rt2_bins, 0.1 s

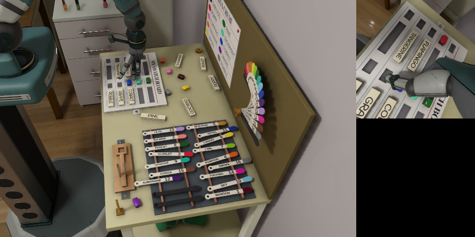R 400 150 833, -6 -60 -80, 8 79 -60, 0, tips 71 35 112, 20 43 119, 5 40 64. Base. Camera 444 -781 1633, 9 66 -75, 99 -12 2

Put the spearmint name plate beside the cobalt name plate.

0 139 134 129 128 128 117 255 127 129 128 128 128 128 128 128 128 128 128 128
